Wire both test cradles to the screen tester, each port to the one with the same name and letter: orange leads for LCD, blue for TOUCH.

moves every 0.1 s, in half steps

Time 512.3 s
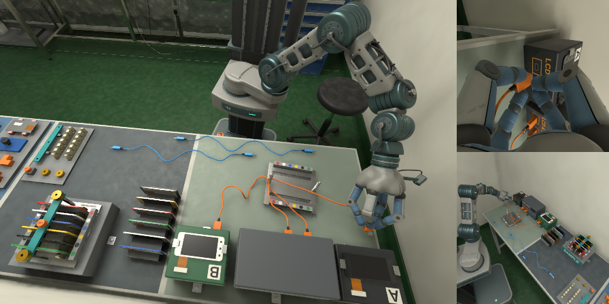C557 R593647291490566425425446463018t500475656i510500651m500512651r476500657e569571392

Rt500517492i489500493m500488493r528500484
Rt500519491i486500491m500486491r531499482
Rt500521489i484500489m500483489r534499479
R502500499
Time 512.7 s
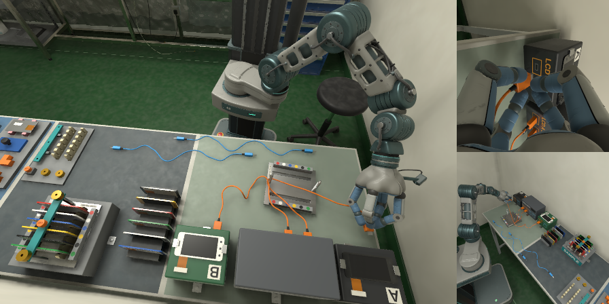C557 R593647291490565425425446463016t500476656i508500650m500510650r476500657e569571392

hold
Rm500484489r534499479
hold
hold
R492480508
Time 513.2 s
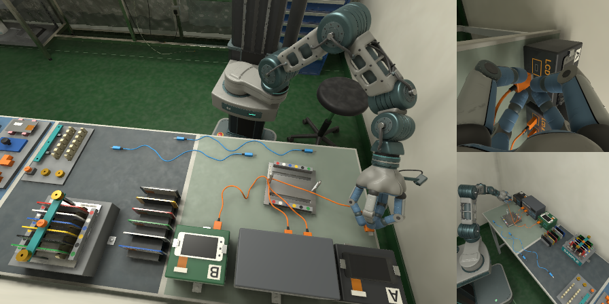C557 R594647291490565425425446463015t500476656i508500650m500510650r476500657e569571392

R479458515
R469436522
R459424526
R454416529
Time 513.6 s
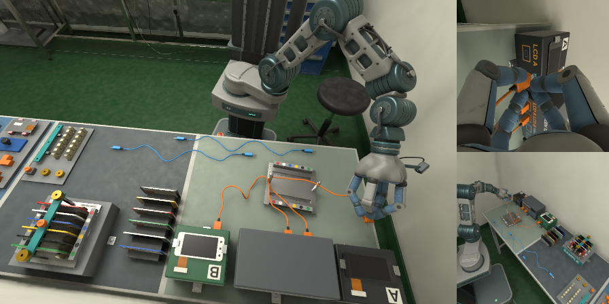C557 R588635295491565425425446463015t500476656i508500650m500510650r476500657e562565399

R447412533
R442414536
R438418536
R434420535
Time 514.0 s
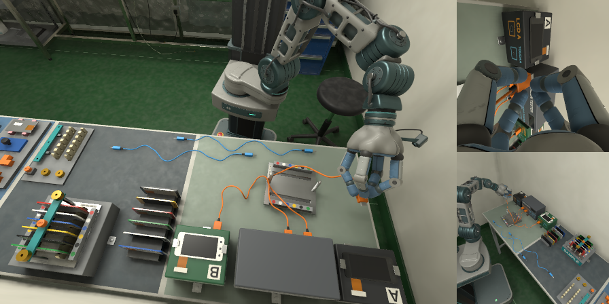C557 R576617302491565425425446463015t500476656i508500650m500510650r476500657e550559411

R431422537
R429426538
R426430539e461498556
R420436540
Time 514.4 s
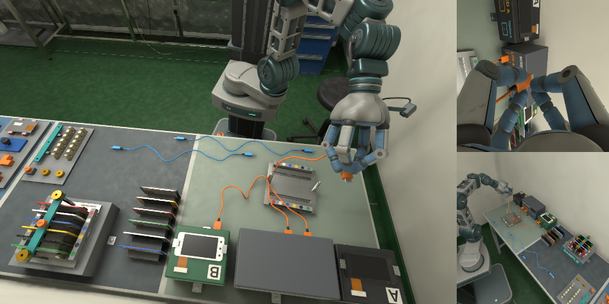C557 R561601310491565425424446463015t500476656i508500650m500510650r476500657e540557423

R418440541
R414444540
R416444539
R426432535
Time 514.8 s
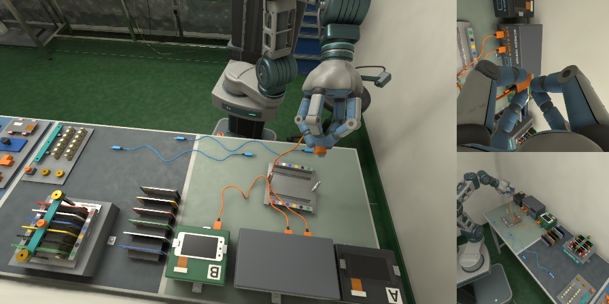C557 R544589319491565425425446463015t500476656i508500650m500510650r476500657e532559434

R436422530
R453422520
R468428512
R482440505t500520490r534499478
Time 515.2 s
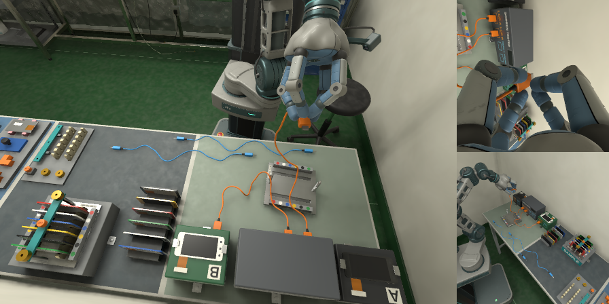C557 R533572324491565425425446463015t500476656i508500650m500510650r476500657e532560435

R489454503
R496476501t500518492i488500492m500487492r531499481
R498492499t500512495i496500497m500495497r523499488
Rt500508497i502500501m500501500r516499492
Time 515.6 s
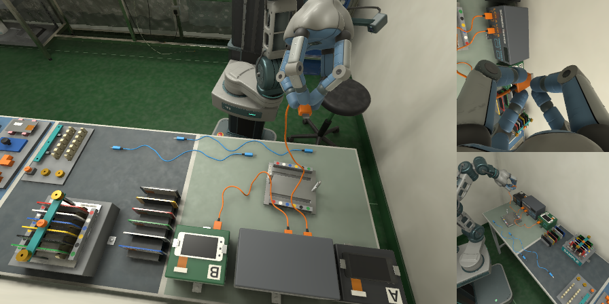C557 R532566324490566425424446463016t500475656i508500650m500510651r476500657e534559432

Rt500508497r516499492
Rr516498492
Rr517498492
Rr516498492
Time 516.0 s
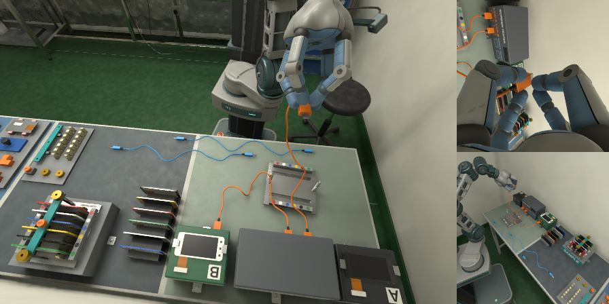C557 R532566324490565425424446463019t500475657i511500651m500513651r476500657e534559433

Rr516498492
Rr516498492
Rr516498492
R511502497r516498492
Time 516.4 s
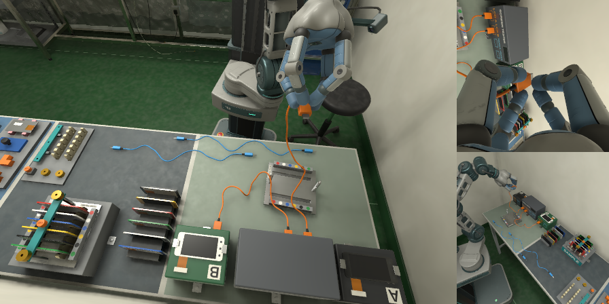C557 R532566324490565425424446463019t500475657i511500651m500513651r476500657e534559433

R529506492r516498492
R554510486r516498492
R574514481r516498492
R590518476r516498492
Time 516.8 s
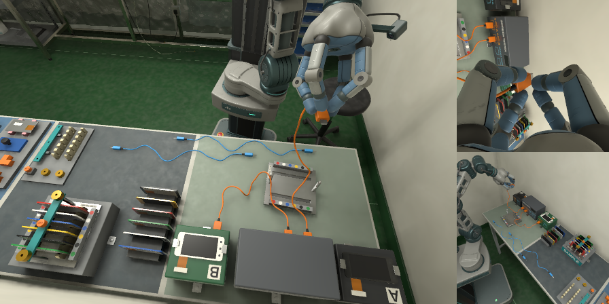C557 R542568321490566425424446463019t500475657i511500651m500513651r476500657e539557430

R599524472r516498492
R602536471498502499500t500510496i498500499m500497499r517498492
R597546472m500498499r517498492
R589556471t500512495i495500497m500494497r520498490
